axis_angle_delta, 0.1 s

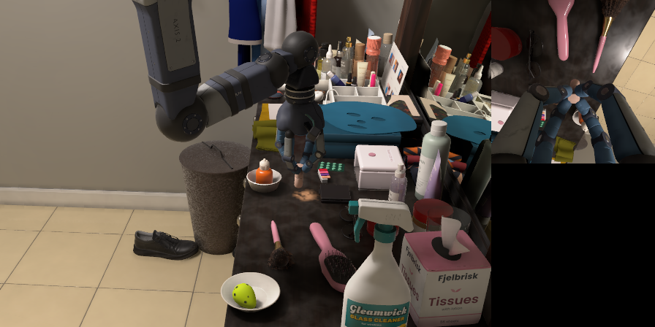R 282 -68 152, 5 -1 -100, -20 98 -2, 13, tips 0 -13 146, 14 0 146, 0 16 146, -14 0 146. Base. Camera -590 -778 720, 63 63 -45, 71 -71 0

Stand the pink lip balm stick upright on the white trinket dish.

position: 0.0 0.0 0.0; gripper: 0.0; thumb: 0.0 0.7 -0.4; index: -1.2 0.0 -0.6; middle: 0.0 -1.2 -0.6; ring: 1.2 0.1 -0.6
base: -5.3 -2.3 0.0
